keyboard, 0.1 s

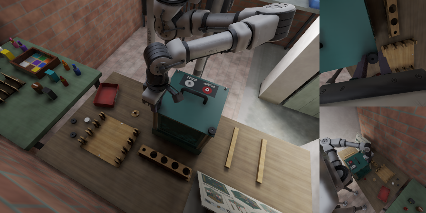R 3 497 325, 0 100 0, -49 0 -87, 27. Base. Camera 748, 3 84 54, 100 -3 0

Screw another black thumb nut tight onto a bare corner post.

> e12 x6
